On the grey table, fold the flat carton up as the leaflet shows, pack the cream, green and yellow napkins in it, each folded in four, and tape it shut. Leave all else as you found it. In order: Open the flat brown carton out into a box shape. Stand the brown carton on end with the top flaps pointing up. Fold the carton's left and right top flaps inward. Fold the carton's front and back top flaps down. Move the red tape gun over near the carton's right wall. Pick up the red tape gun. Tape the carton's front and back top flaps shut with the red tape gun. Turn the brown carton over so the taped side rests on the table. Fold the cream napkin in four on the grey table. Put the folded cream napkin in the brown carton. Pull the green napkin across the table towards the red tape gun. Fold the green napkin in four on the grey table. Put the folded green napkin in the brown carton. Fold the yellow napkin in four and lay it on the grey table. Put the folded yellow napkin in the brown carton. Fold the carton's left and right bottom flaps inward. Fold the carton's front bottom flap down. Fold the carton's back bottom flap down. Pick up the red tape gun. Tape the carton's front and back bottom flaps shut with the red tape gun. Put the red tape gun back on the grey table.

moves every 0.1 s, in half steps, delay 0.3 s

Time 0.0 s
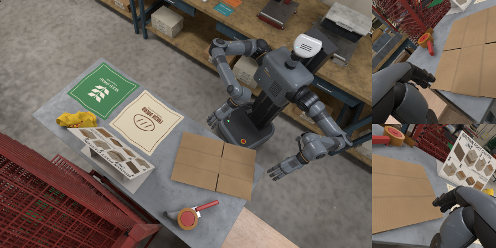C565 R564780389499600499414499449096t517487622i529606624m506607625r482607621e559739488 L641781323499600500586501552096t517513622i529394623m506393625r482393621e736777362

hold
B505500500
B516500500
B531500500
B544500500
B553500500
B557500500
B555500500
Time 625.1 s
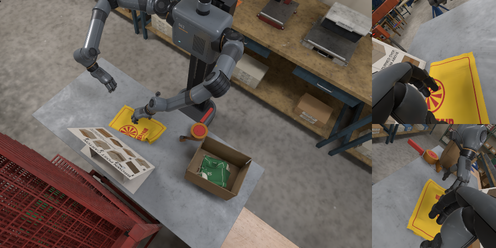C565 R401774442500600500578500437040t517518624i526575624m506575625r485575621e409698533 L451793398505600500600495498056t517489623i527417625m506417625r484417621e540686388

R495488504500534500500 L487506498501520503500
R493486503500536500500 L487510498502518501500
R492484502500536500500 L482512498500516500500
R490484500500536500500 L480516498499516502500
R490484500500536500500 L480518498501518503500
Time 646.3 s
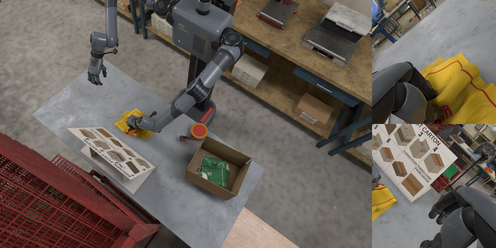C565 R393762442500600500464500407040t517518624i526575624m506575625r485575621e416685549 L439817397500600501586501450000t516465624i524449625m506449625r487452621e526715398

L500476500
L500478500
L500478500
L500480500
L500484500
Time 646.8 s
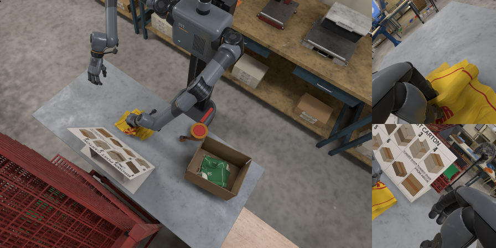C565 R393762442500600500464500407040t517518624i526575624m506575625r485575621e416685549 L439810397500600501587501450000t516465624i524449625m506449625r487452621e527708395

L500488500
L500494500
L500498500
hold
hold
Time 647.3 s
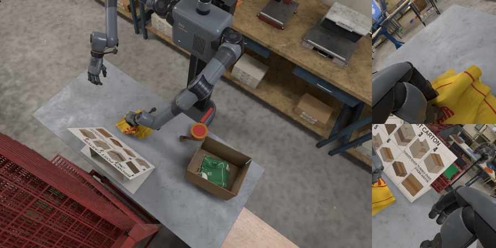C565 R393762442500600500464500407040t517518624i526575624m506575625r485575621e416685549 L439806397500600501587501450000t516465624i524449625m506449625r487452621e527705395

L502490501
L502480501
L500470500
L500464500
L500460500
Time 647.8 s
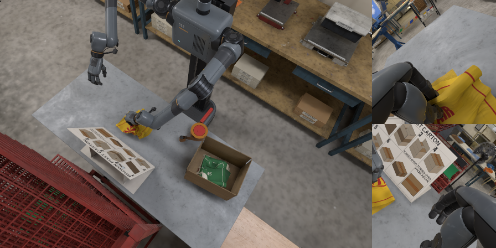C565 R393762442500600500464500407040t517518624i526575624m506575625r485575621e416685549 L439804397500600501586501450000t516465624i524449625m506449625r487452621e527703394

L501460498
L501460498
L502462501
L503462499
L503462499
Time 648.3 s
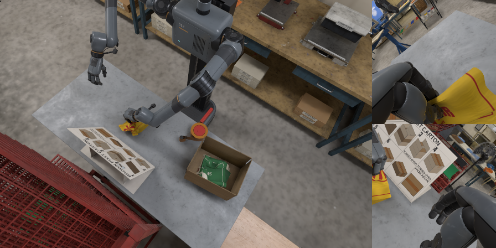C565 R393762442500600500464500407040t517518624i526575624m506575625r485575621e416685549 L439793397500600501587501450000t516465624i524449625m506449625r487452621e529694393

L504462501
L504460501
L504462501
L507462500
L507462500
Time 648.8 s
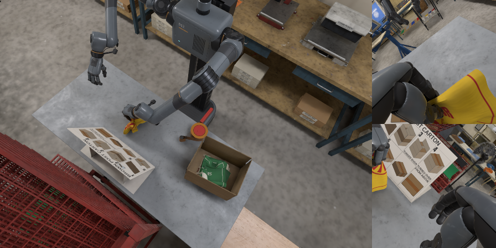C565 R393762442500600500464500407040t517518624i526575624m506575625r485575621e416685549 L440784397500600501587501450000t516465624i524449625m506449625r487452621e530687393

L507464500
L506468499499500497500
L504476501
L504482501
L503488499
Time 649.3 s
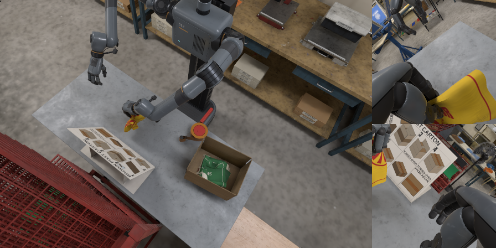C565 R393762442500600500464500407040t517518624i526575624m506575625r485575621e416685549 L442773397500600500587500450000t516465624i524449625m506449625r487452621e533677394

L503494499
hold
L500498500
hold
hold
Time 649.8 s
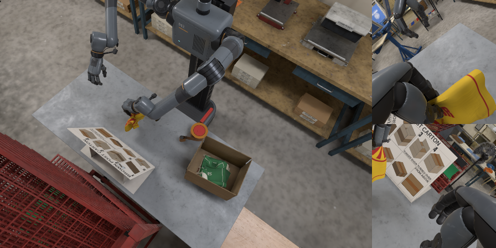C565 R393762442500600500464500407040t517518624i526575624m506575625r485575621e416685549 L442771397501600500586499450000t516465624i524449625m506449625r487452621e534675394

hold
L500500500499500502500
hold
hold
hold
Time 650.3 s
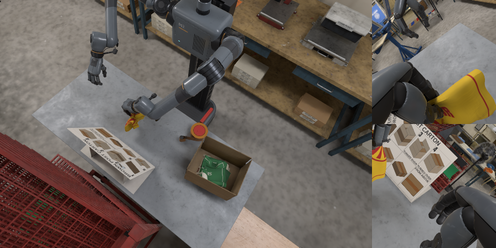C565 R393762442500600500464500407040t517518624i526575624m506575625r485575621e416685549 L442770397500600500586500450000t516465624i524449625m506449625r487452621e534675394

hold
hold
hold
hold
hold
hold
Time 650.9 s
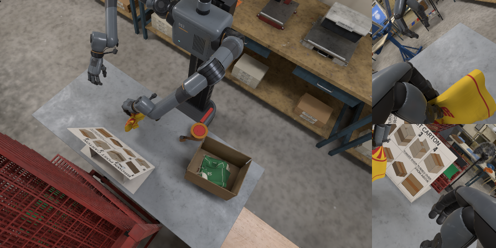C565 R393762442500600500464500407040t517518624i526575624m506575625r485575621e416685549 L442770397500600500586500450000t516465624i524449625m506449625r487452621e534675394

hold
hold
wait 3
L508484498
L515468496
L523454494499500497500
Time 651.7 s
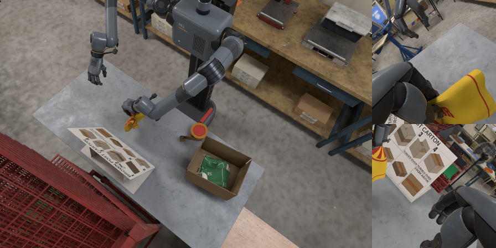C565 R393762442500600500464500407040t517518624i526575624m506575625r485575621e416685549 L442770397500600500586500450000t516465624i524449625m506449625r487452621e534675394

L530448492498498496500
L534444489498498496500
L537446489e543466498
L537448485499500497500e550478491
L540450481499498497500e550484491
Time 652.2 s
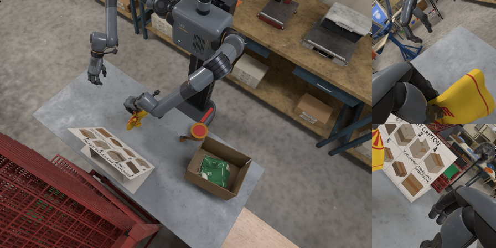C565 R393762442500600500464500407040t517518624i526575624m506575625r485575621e416685549 L449759395502600499587498451000t516465624i524449625m506449625r487452621e541664395

L542452481499498494500e552486492
L544454479e552492492
L545458477499498497500e555496491
L546460476499498497500e555500491
L548462472499500494500e552502492
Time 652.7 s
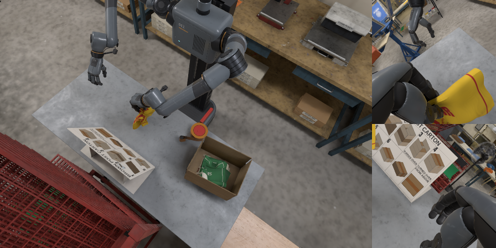C565 R393762442500600500464500407040t517518624i526575624m506575625r485575621e416685549 L460745390505600497587495452000t516465624i524449625m506449625r487452621e555660393

L548464472497500493500e547500496
L548466472497500493500e547502499
L551466472e546500500
L552468470498500496500e543496505
L550470469496500495500e541498504
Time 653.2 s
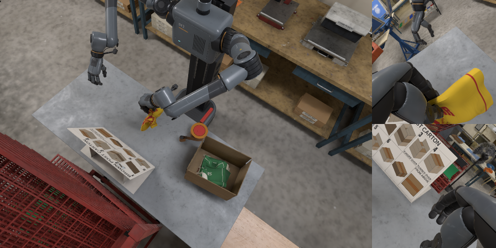C565 R393762442500600500464500407040t517518624i526575624m506575625r485575621e416685549 L473735383508600496588491453000t516465624i524449625m506449625r487452621e570660392

L550474469497500493500e538506502
L550474469499500494500
L552478468499500494500
L552478468496500495500
L552480468498500496500
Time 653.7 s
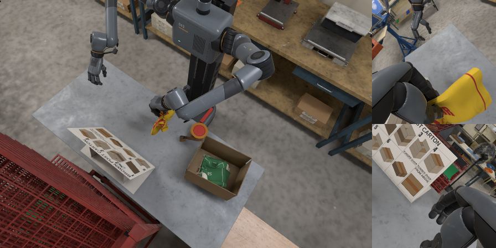C565 R393762442500600500464500407040t517518624i526575624m506575625r485575621e416685549 L487727375512599494587486453000t516465624i524449625m506449625r487452621e581660393

L553484466499500494500e533514501
L554488464499500494500
L553490461496500495500
L553494461496500495500
L553496461498500496500
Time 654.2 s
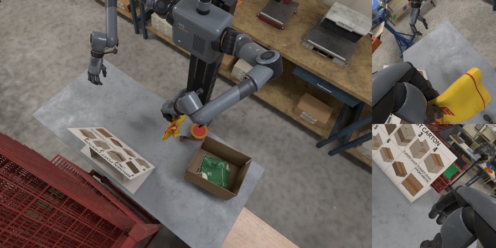C565 R393762442500600500464500407040t517518624i526575624m506575625r485575621e416685549 L502723366516598492587482454000t516465624i524449625m506449625r487452621e590662394

L553500461499500494500
L552500460499500494500
L552500460498500496500
L552500460498500496500
L553502461498500496500
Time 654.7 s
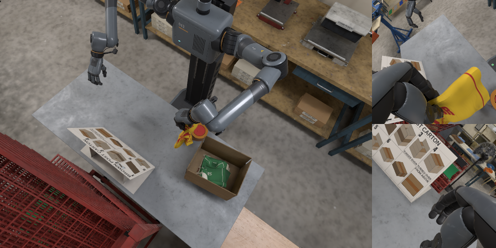C565 R393762442500600500464500407040t517518624i526575624m506575625r485575621e416685549 L516722355520597490586478454000t516465624i524449625m506449625r487452621e596665395

L553502461498500496500
L552500460
L552500460498500496500
L553502461
L554502460498500496500
